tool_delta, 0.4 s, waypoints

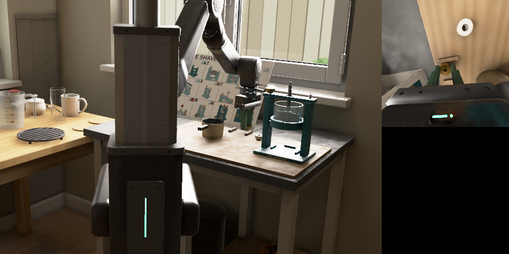R 225 461 1706, 0 100 -1, -64 0 -77, 27. Base. Camera 505, 1 27 96, 100 -3 0

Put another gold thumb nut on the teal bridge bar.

R596539378500500459473 B500500500
